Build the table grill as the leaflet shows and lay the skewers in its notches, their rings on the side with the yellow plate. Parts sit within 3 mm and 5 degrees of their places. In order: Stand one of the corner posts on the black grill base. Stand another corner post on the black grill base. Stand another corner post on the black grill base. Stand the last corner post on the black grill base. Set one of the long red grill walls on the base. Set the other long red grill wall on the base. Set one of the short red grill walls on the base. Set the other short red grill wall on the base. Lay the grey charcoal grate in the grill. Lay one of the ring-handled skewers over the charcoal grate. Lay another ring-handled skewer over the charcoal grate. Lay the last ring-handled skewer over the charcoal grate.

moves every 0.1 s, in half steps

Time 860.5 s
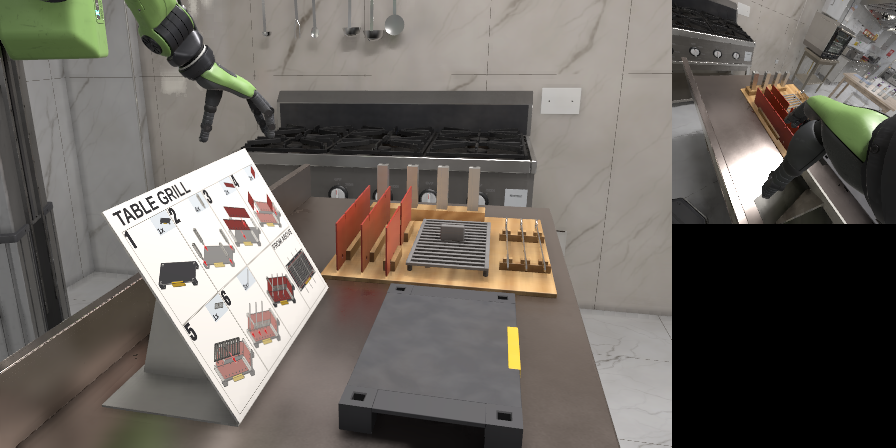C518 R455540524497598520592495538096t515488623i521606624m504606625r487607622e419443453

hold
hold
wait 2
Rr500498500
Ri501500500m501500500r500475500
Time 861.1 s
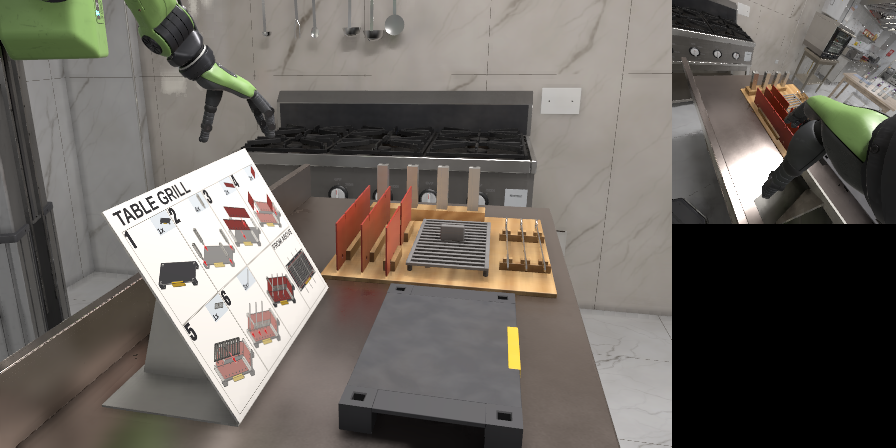C518 R455540524497598520592495538096t515488623i521606624m504606625r487606622e419443453

Ri502500500m502500500r501445484
Ri502500500r502441459
Rr502463446
Rr501489464
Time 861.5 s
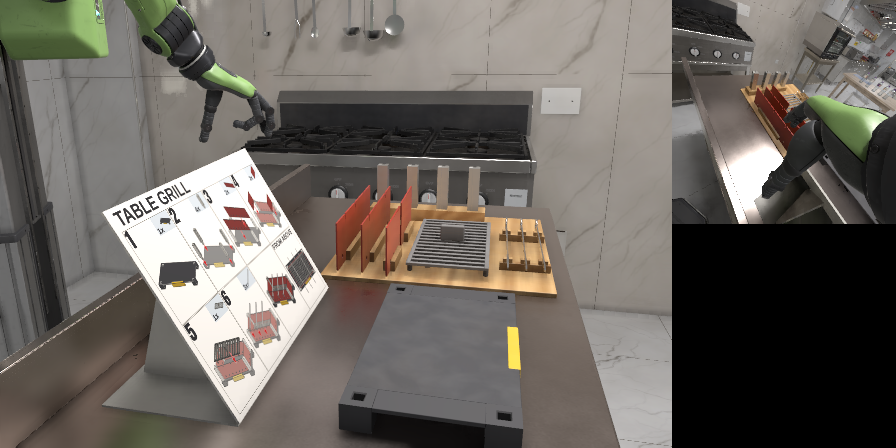C518 R455540524497598520592495538096t515488623i523606624m506606625r489541583e419443453

Rr501499484
Rr501500496
hold
B501500505
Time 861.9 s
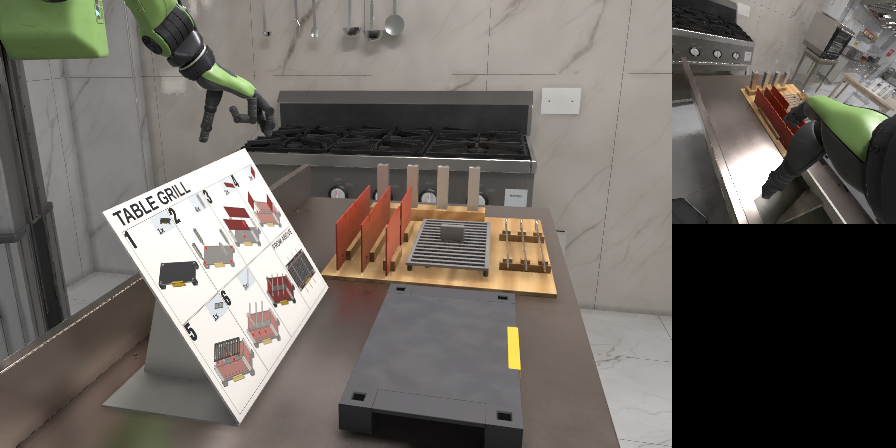C518 R455540524497598520592495538096t515488623i523606624m506606625r490541567e419443453

B504500513
B506500523
B508500532
B510500541
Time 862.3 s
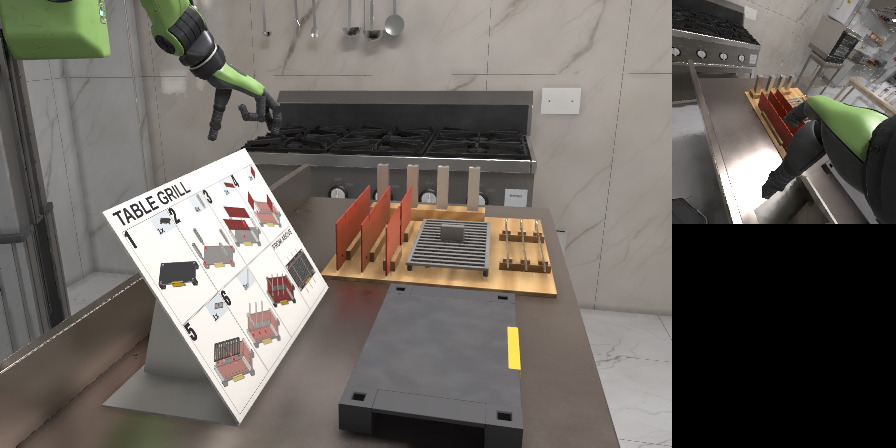C518 R459540530496598520590495543096t515488623i523606624m506606625r490541567e428443458

B513501549
R499498503 B515501557
B517501563
B518501568
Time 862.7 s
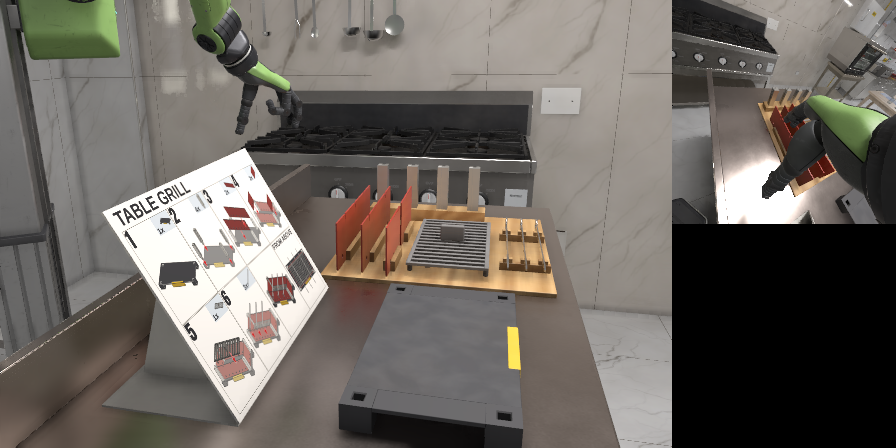C518 R469540549493598519582495557096t515488623i523606624m506606625r490541567e449443473

B519501573
B520502578
R499500503 B522502582
B522502583
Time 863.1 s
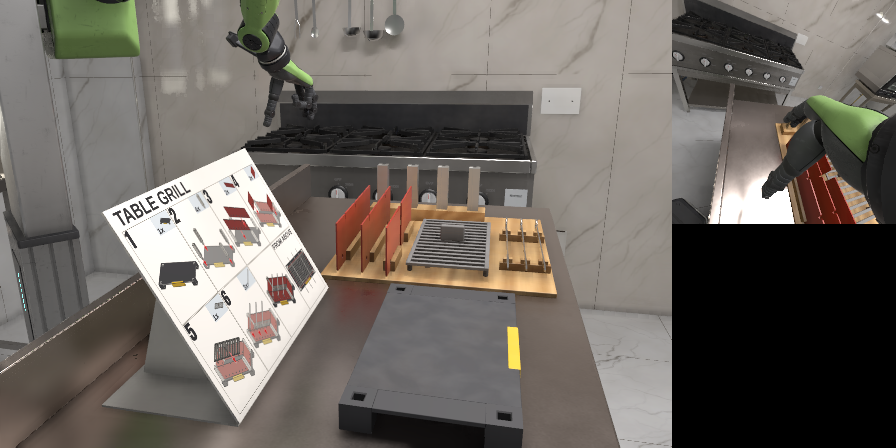C518 R477540579488598517567495574096t515488623i523606624m506606625r490541567e475443500

B522502583
B522502584
R497498499 B522502583
B522502581
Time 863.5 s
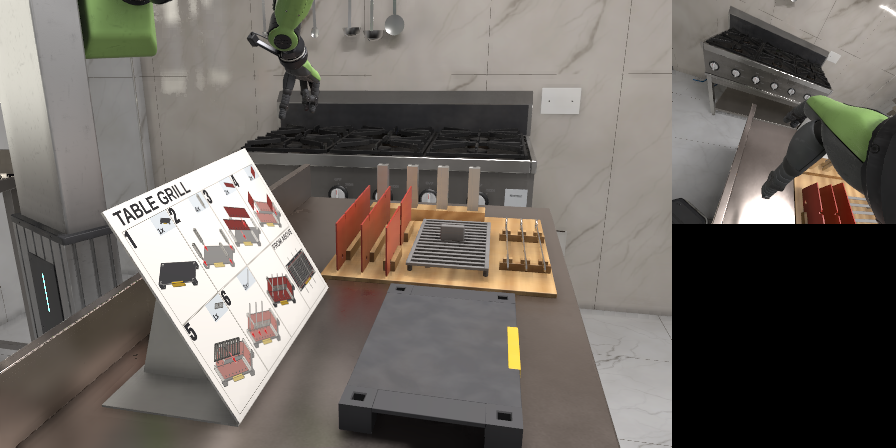C518 R478540608485598514550495587096t515488623i523606624m506606625r490541567e495443535

B521502579
B520502575
B518501570
B517501564
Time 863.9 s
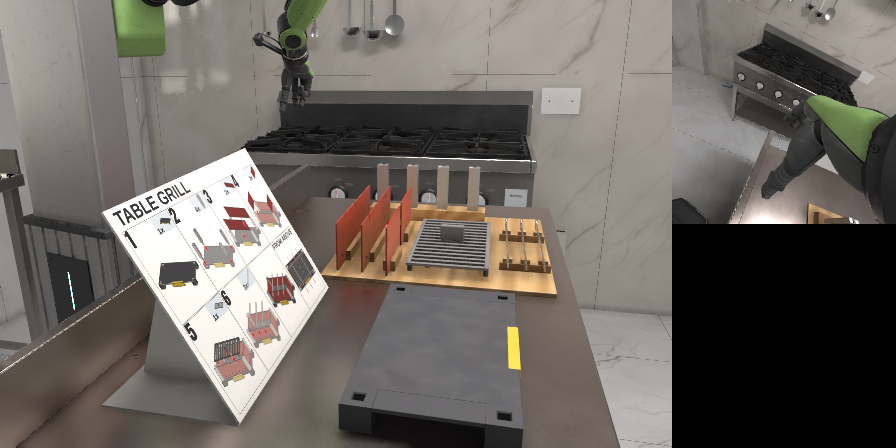C518 R472540641482598510526495596096t515488623i523606624m506606625r490541567e505443570

B515501558
B513501552
B511501544
B509501535
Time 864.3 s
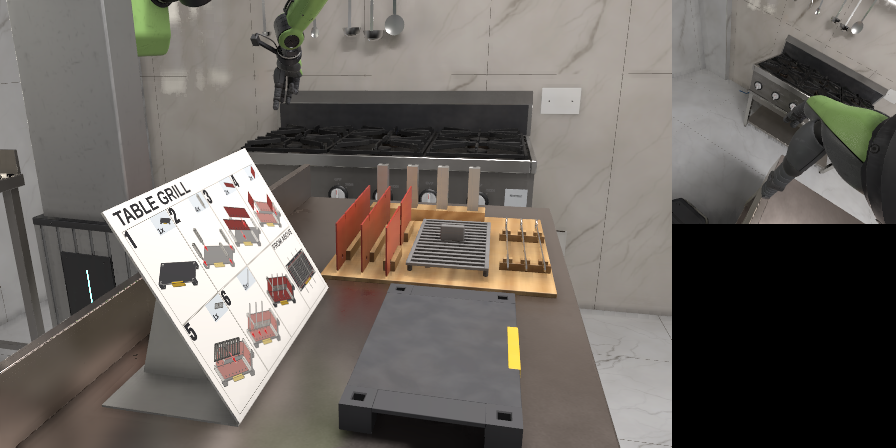C518 R463540660481598507511495599096t515488623i523606624m506606625r490541567e508443595

B507501526
B505501517
R499500496 B503501508
R501500497 B508501502
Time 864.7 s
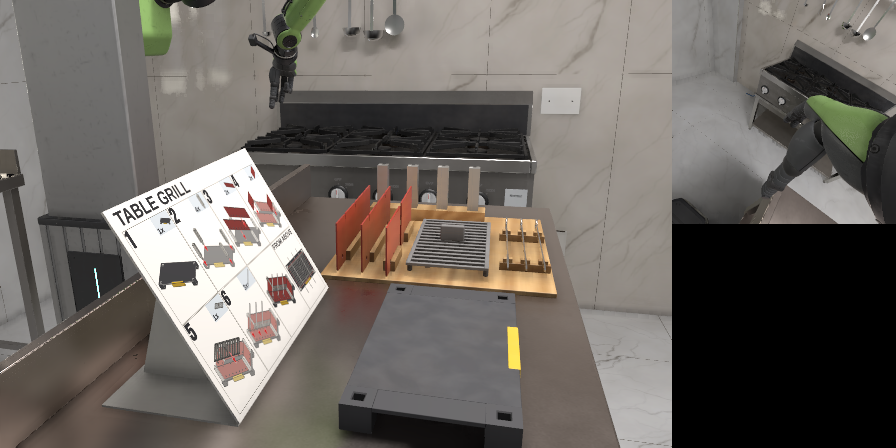C518 R460540667480598506505495600096t515488623i523606624m506606625r490541567e508443604

B520501500
B533500499
B536500496
B527500496
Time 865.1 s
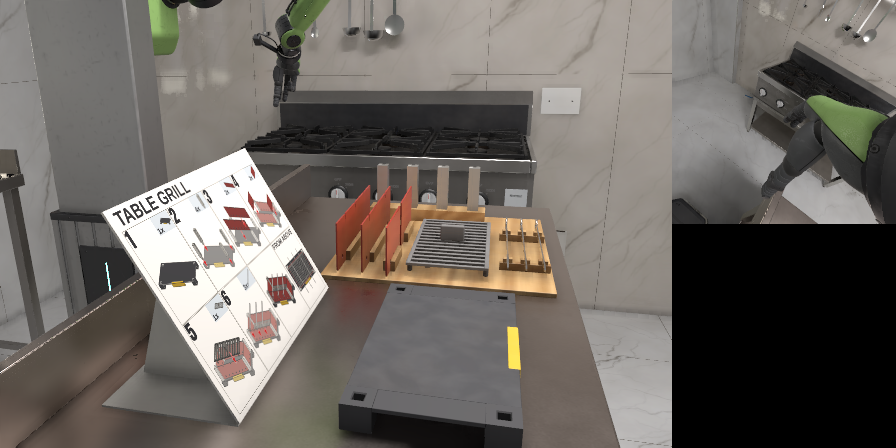C518 R462540678480598506505495600096t515488623i523606624m506606625r490541567e511443615

B511500494
B501500485
B498500471
R497496488 B499500455
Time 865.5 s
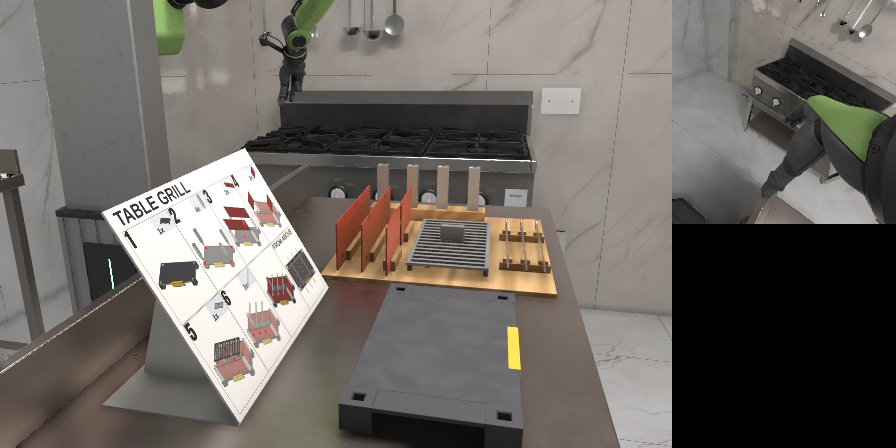C518 R466540676481598507510495599096t515488623i523606624m506606625r490541567e512443612

B500500442
B500500435
B500500433
B500500437
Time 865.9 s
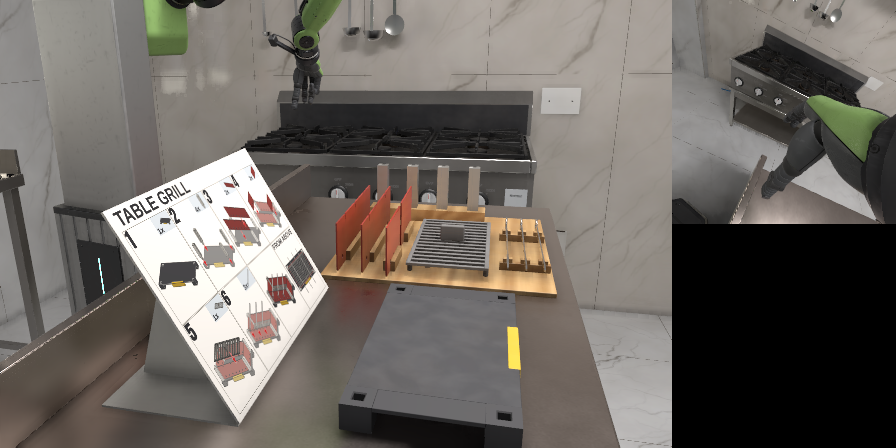C518 R478541664482598509525495597096t515488623i523606624m506606625r490541567e512444589

B501500446
B500500460
B500500477
R502500506
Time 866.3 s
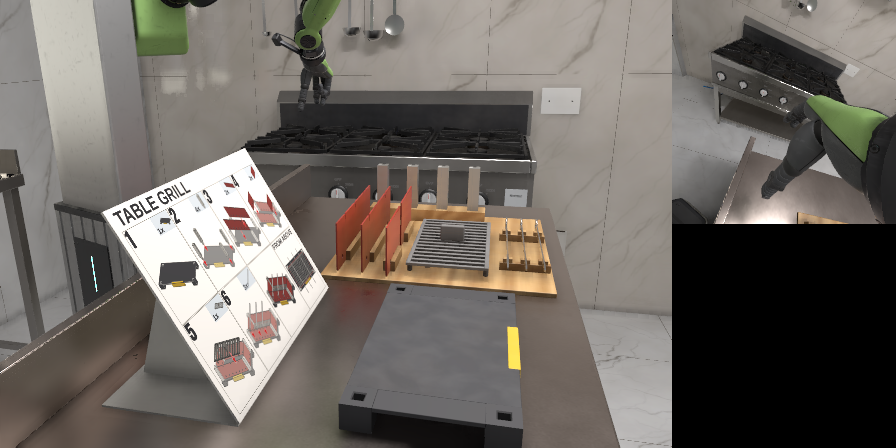C518 R485540648483598513539495592096t515488623i523606624m506606625r490541567e509444573

hold
hold
hold
hold
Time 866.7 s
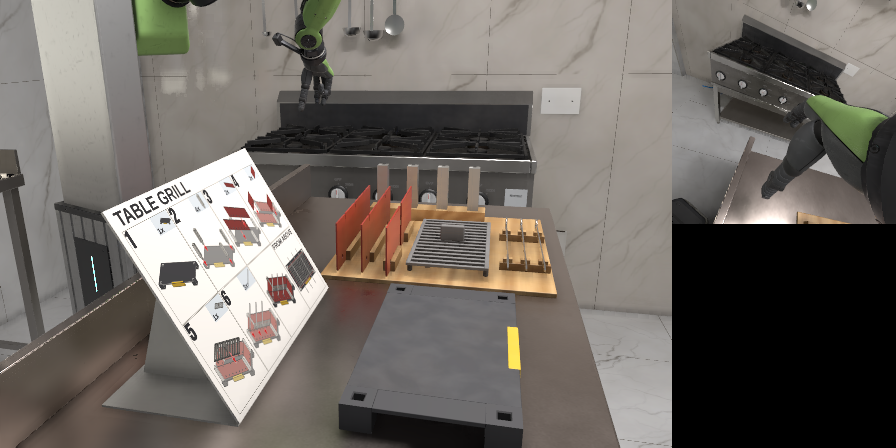C518 R485540648483598512539495592096t515488623i523606624m506606625r490541567e509443573

hold
hold
R551512505501498490500t500508501i500489501m500492500
R601522506501496483500t500512501i500485501m500488500
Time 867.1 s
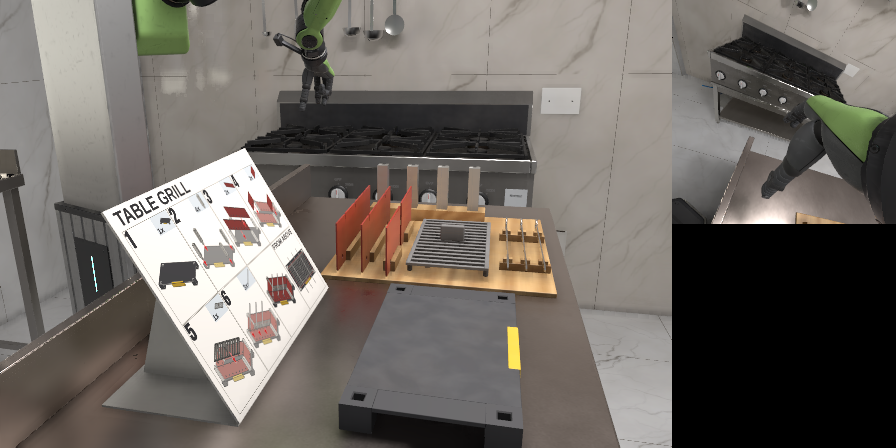C518 R489541649486598512539494592096t515490624i523602625m506604625r490541567e509444572

R630526499501494480500t500512501i501487500m500488500
R633526488499494479500t500512500i501489500m500488500
R630526475496494479500t500513500i500488500m500488500
R625524464494494480500t500512500i500488500m500488500
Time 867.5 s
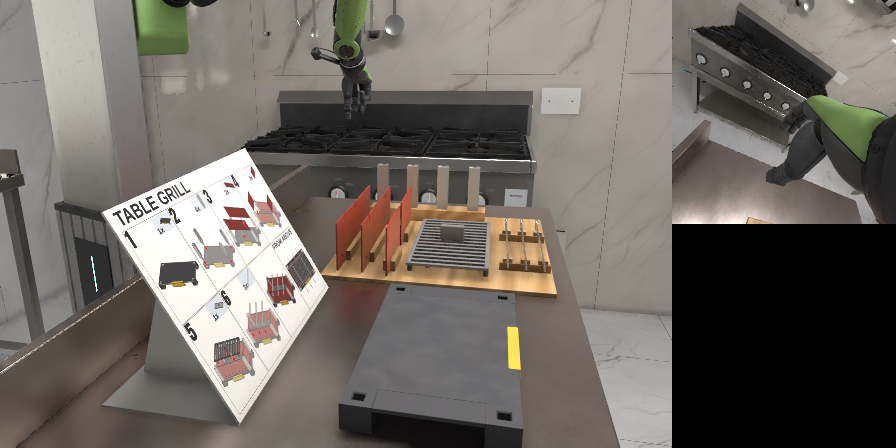C518 R514546647498599512534490594069t515504624i524587625m506590625r490541567e509448568

R621522455495496482500t500512500i500490500m500488500
R619522441494496483500t500509500i500495500m500495500
R613524429491496482500t500503500i500497500m500495500
R605526420489498483500t500502500m500496500
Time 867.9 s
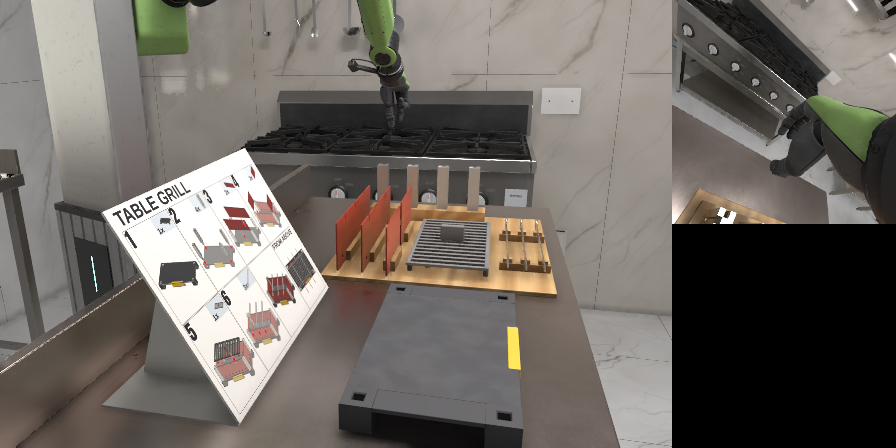C518 R542551635512599507528490595043t515518624i524575625m506578625r490541567e508454563

R596524413486498483500i500498500m500497500r500500499
R589522406485498484500t500509499i499495499m500496499r500500497
R580522400485498484500t500502500i500499500m500499500r499500500
R567518401486500485500i500501500r500500501
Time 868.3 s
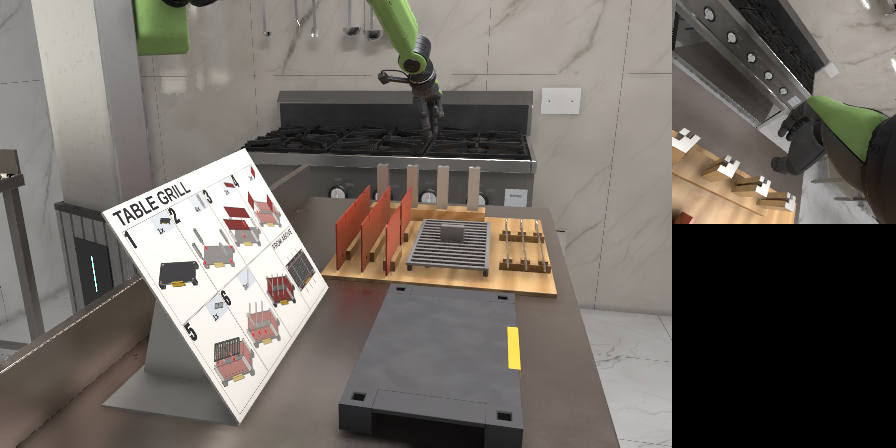C518 R562556615523597498526496597034t515523624i523571625m506573625r490541565e507459559

R541512435490500492500t500497500
R517504475t500498500
R503502498
hold
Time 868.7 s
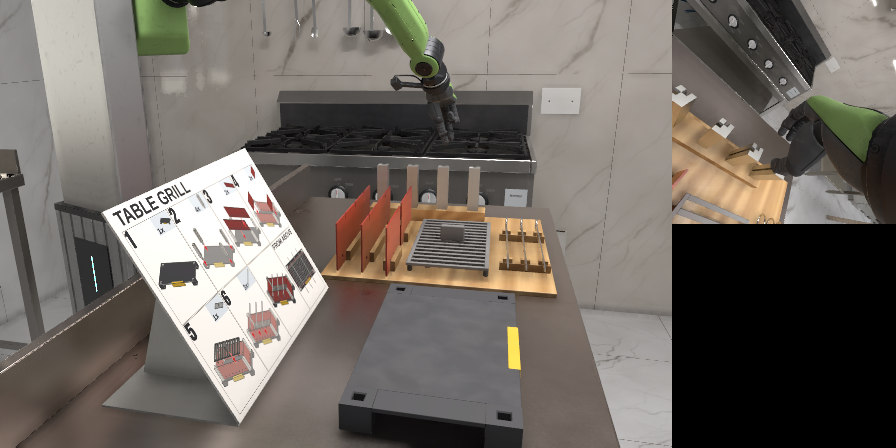C518 R568558606526596494526499597038t515520624i524574625m506574625r490541566e507461557

hold
hold
R497500502
R496500505
